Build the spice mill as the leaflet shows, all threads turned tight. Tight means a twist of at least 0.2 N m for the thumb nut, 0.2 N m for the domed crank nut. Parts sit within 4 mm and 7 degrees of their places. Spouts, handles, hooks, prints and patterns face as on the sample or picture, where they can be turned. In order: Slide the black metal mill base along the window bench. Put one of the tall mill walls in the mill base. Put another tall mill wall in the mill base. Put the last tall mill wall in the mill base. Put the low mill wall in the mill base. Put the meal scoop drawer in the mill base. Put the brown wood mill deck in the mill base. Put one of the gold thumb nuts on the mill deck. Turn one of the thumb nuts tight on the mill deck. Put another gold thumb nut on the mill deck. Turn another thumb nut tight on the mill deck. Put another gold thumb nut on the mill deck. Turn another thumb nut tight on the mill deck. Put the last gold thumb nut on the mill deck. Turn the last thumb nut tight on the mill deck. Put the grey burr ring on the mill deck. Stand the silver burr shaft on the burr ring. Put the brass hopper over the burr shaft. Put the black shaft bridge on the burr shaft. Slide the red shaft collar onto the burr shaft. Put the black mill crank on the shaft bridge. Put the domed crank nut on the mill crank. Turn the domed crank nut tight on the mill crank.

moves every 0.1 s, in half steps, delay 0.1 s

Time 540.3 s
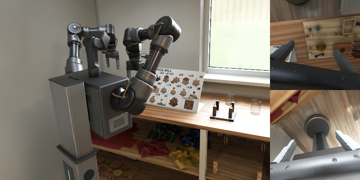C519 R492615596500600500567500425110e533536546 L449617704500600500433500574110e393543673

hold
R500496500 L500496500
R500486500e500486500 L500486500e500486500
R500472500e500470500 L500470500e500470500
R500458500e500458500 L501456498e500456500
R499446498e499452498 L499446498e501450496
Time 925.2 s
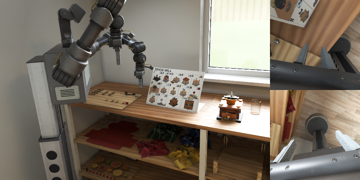C519 R469580587500600500508500400110e472501522 L499653691500600500478500402035e458558727

hold
hold
hold
L475518515500502500500
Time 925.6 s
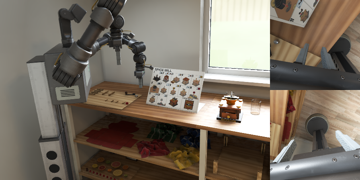C519 R470580587500600500508500400110e472501522 L500653691500600500478500402035e458558727

L451538533500504500500
L425562551500508500500
L408574556500508500500e417558555
L398580556500510500500e407562554
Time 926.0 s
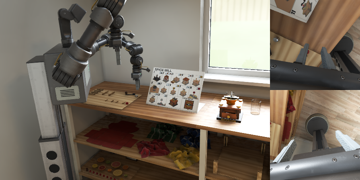C519 R469580587500600500508500400110e472501522 L490661698500600500475500403035e447566735

L399576545500508500500e407564546
L415564533500508500500e424550532
L440546520e442534519
L468524509
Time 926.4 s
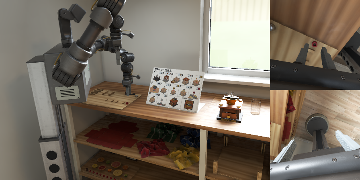C519 R469580587500600500508500400110e472501522 L472675706500600500469499405035e432576742

hold
hold
L500500500
L500500500500502500500
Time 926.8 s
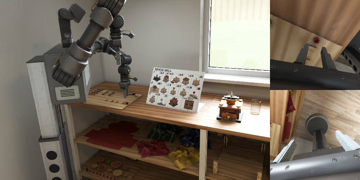C519 R469580587500600500508500400110e472501522 L469677707500600500469500405035e430577742

hold
hold
hold
L500520494
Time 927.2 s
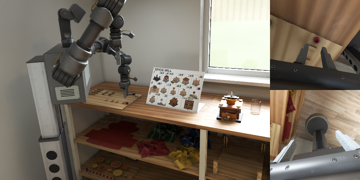C519 R469580587500600500508500400110e472501522 L469677707500600500468500405035e430577742

L501542490
L500556492
L501554498
L501544498
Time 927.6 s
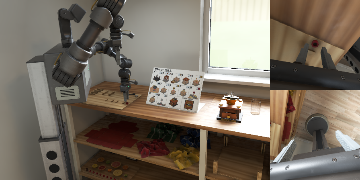C519 R469580587500600500508500400110e472501522 L469687706499600500468499405035e434581741

L500532500
L500518500
hold
hold
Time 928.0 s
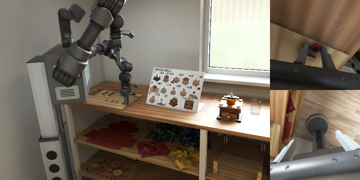C519 R469580587500600500508500400110e472501522 L469691706500600500468500405035e436583740

hold
L500498500500500500465
hold
hold
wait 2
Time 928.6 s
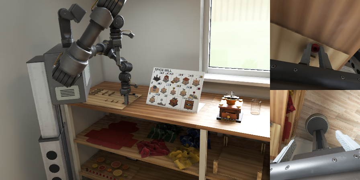C519 R469580587500600500508500400110e472501522 L469691706500600500468499405021e436583740

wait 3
L501470498
L507436496
L533410489
L558404480e536454490
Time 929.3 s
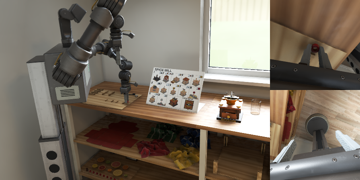C519 R469580587500600500508500400110e472501522 L471681705500600499468499405021e434579741

L585404467e566448474
L597412460e579450465
L597420453502502501500e583450458
L589424451
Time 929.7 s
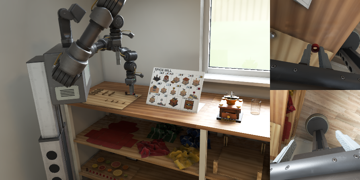C519 R469580587500600500508500400110e472501522 L486665699500600500468499405021e448569735

L569438456
L548456466
L527476481
hold
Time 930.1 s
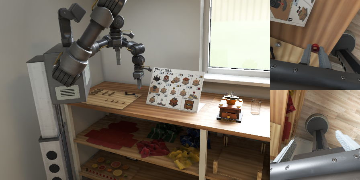C519 R469580587500600500508500400110e473501522 L499654691500600500468500405021e457564728

hold
hold
hold
hold
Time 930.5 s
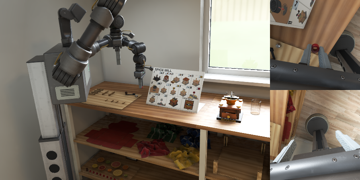C519 R469580587500600500508500400110e473501522 L499654691500600500468500405021e457564728

B500500499
B506500495
B516500488
B529500482
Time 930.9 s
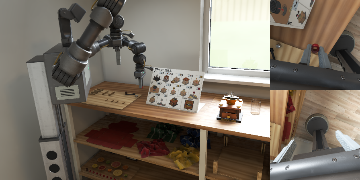C519 R470579585500600500506500400110e473501520 L503654689500600500465500406021e465564726

B540500480
B550500472
L509504498 B556499465
R502500499 B561499460
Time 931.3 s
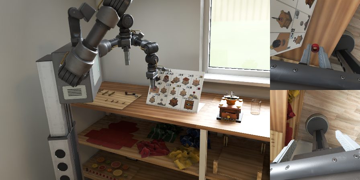C519 R489580578500600500496500400110e487501512 L531654677500600500457500410021e499564718

B564499457
B565499454
B563499452
B560499454
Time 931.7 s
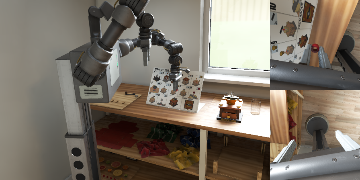C519 R514580564500600500482500402110e503501499 L570654657500600500444500417021e544564701

B555499458
B546500464
B536500471
B526500478
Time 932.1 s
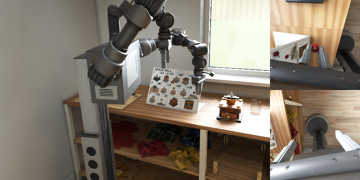C519 R535580550499600500471500404110e514501488 L600655636499600501435500424021e577564684

B513501487
R493498504 L494496505
hold
hold
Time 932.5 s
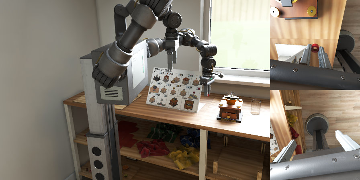C519 R538580546500600500468500405110e515501486 L606654630500600500433500426021e582564681

hold
hold
hold
hold
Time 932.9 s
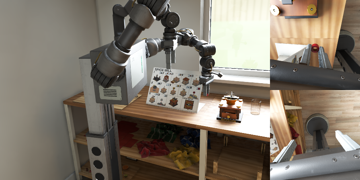C519 R537580546500600500468500405110e515501486 L606654630500600500433500426021e582564681

hold
hold
hold
hold
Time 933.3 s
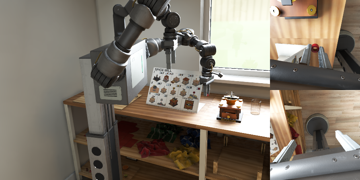C519 R537580547500600500468500405110e515501486 L606654630500600500433500426021e582564681

L530490496e506480485 B500500500
L563478498e513468469
L599464496e520464452
L616458495500502500500
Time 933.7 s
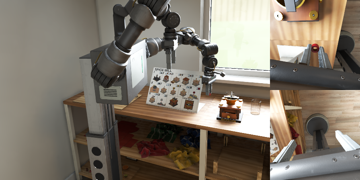C519 R537580546500600500468500405110e515501486 L614651630499600500433500426021e584559676

L625458493
L621462492
L600474494
L572482496
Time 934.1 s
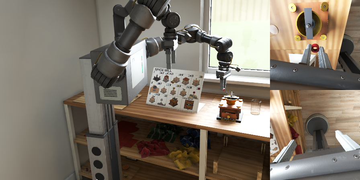C519 R537580546500600500468500405110e515501486 L637644628499600500432499426021e590556660

L540492499
hold
L502500501
hold
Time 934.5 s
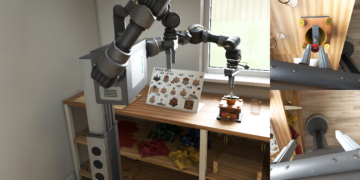C519 R537580546500600500468500405110e515501486 L644642628500600500432500426021e592557654

hold
L501508496
L504516493
L504526493
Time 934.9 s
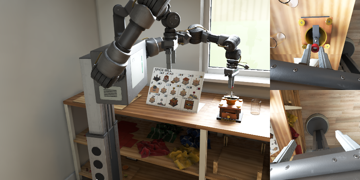C519 R537580546500600500468500405110e515501486 L645643627500600500432500426021e592558654

L504530495
L501536498
L501536498
L500530500
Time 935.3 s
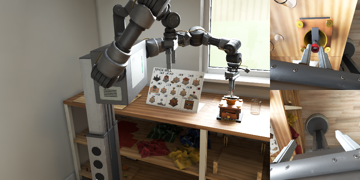C519 R537580546500600500468500405110e515501486 L645649627500600500432500426021e593562652

L500522500
L500512500
hold
hold
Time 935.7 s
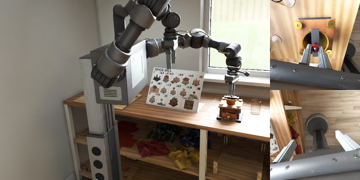C519 R537580546500600500468500405110e515501486 L645653627500600500432500426021e593564652

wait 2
L500500500
L500504500
L498506499500502500500
L498508499
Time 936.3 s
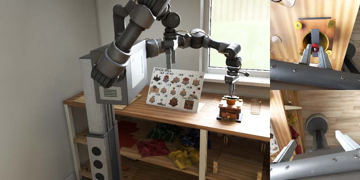C519 R537580546500600500468500405110e515501486 L645654627500600500432500427021e593564652

L500508500
L500510500
L500508500
L500508500
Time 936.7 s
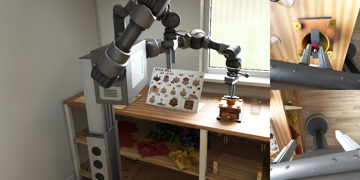C519 R537580546500600500468500405110e515501486 L645656627500600500432500427021e593565652

L500508500
L498508499
hold
hold
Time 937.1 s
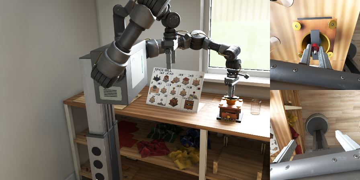C519 R537580546500600500468500405110e515501486 L645657627500600500432500427021e594566652

L501500498500500500514
hold
hold
hold
hold
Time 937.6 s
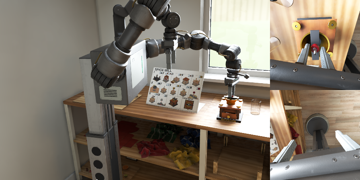C519 R537580546500600500468500405110e515501486 L645657626500600500432500427035e594566652

hold
L498470499
L493442502
L462430503
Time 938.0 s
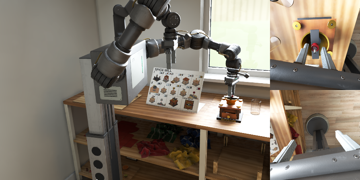C519 R537580546500600500468500405110e515501486 L645652626500600500432500427035e593563653

L423448507500498500500
L390478512e464476596
L375508513e462494593
L376528511e466510580
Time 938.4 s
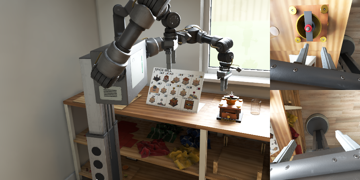C519 R537580546500600500468500405110e515501486 L627646628501600500432501427035e587557669

L383534507499498502500e471520564
L405528505e475514549
L430520503
L462510501
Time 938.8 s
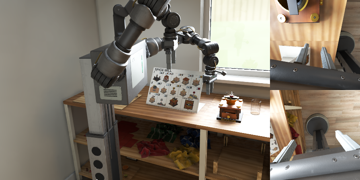C519 R537580546500600500468500405110e515501486 L608652630500600500433500426035e582560680

hold
L496502499
hold
hold
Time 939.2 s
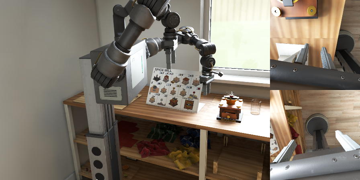C519 R537580546500600500468500405110e515501486 L606652630500600500433500426035e582561680

L500500500 B498500503
B491500513
B481500529
L494498507 B470499544
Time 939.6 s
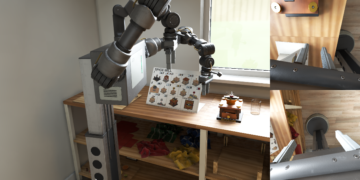C519 R536580549499600501471500404110e514501489 L601653635499600500435500424035e574561685

R489496509 B462498557
L489496509 B456497566
B452497571
R499500498 B449496573
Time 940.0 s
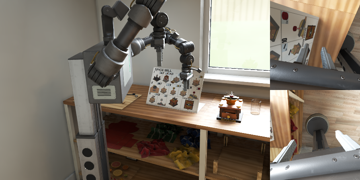C519 R518580571500600500492500400110e512501504 L564653669500600500453500412035e534561709

B448496574
B451497570
B456497562
B462498554
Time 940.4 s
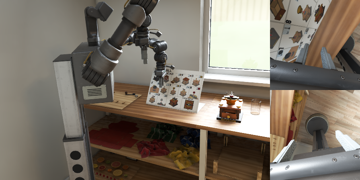C519 R500580585500600500511500401110e506501520 L527652690500600500470500405035e485561725

B471498542
B480499527
R510502495 L507500496 B491499512
L510502495
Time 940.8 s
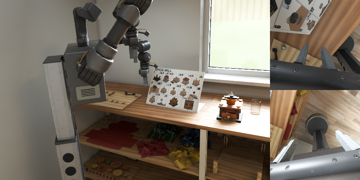C519 R490580590500600500520500402110e502501527 L508652697500600500479500402035e462561729

L509502496
hold
hold
hold
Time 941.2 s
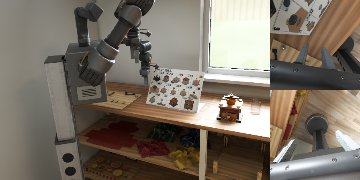C519 R492580590500600500519500402110e502501527 L510653697500600500479500402035e463561728

hold
R501500498
hold
hold
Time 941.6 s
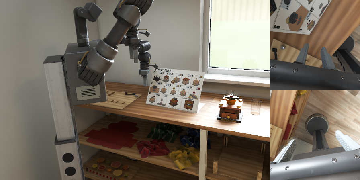C519 R491580590500600500520500402110e502501527 L509652697500600500479500402035e463561729

hold
L493498529
L489498559
L481500594500498500500
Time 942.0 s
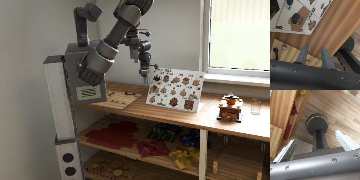C519 R491580590500600500520500402110e502501527 L508652702500600500479500402035e460561730

L475500614
L464500623500498500500
L458498623500498500500e428506527
L448502620e433510522
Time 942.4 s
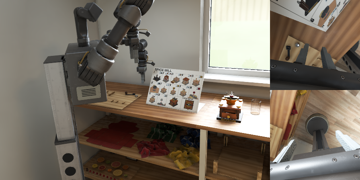C519 R491580590500600500520500402110e502501527 L502652725500600499480499402035e447563736

L446510613502498499500e436512519
L442536604502496501500e443522517
L443560594e457530512
L448578578e466540511
